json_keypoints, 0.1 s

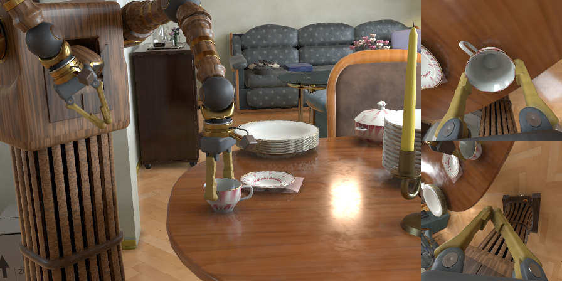R 362 -88 206, 21 45 -87, -37 -79 -50, 0. L 560 67 53, 0 0 -100, 30 -95 0, 81. Camera 1317 -727 450, -68 69 -26, 72 69 -4
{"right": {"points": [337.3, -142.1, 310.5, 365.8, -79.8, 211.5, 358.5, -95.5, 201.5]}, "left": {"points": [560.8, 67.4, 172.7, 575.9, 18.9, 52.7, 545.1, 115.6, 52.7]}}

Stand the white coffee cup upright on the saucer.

{"right": {"points": [337.3, -142.2, 310.6, 366.0, -79.8, 211.7, 358.7, -95.5, 201.7]}, "left": {"points": [561.2, 67.6, 182.3, 574.7, 23.9, 62.2, 546.8, 111.4, 62.3]}}
